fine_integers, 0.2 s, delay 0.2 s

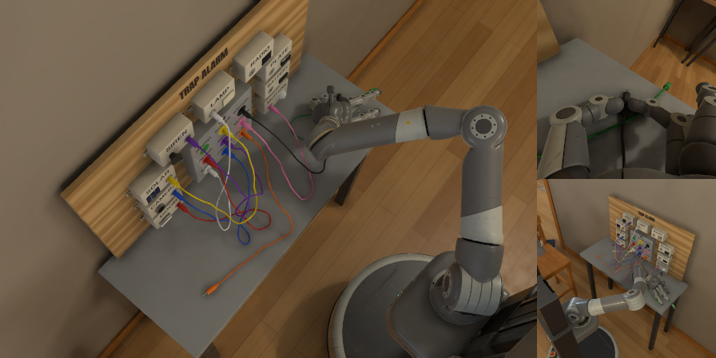R 686 -220 13, 39 -75 -54, -80 -56 19, 6, tips 0 -17 158, 30 115 165, 0 13 160, -30 116 164. Base. Camera 234 574 1490, 26 -28 -92, -70 -71 3
68623,-22007,1322,21247,-9684,10091,577,0,-1652,15791,3034,11482,16457,0,1255,16041,-3034,11630,16354,0,0,0

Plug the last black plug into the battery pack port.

68633,-21993,1263,21238,-9695,10117,0,0,-649,15083,3034,10225,17297,0,-532,14830,-3034,10398,17173,15,0,4
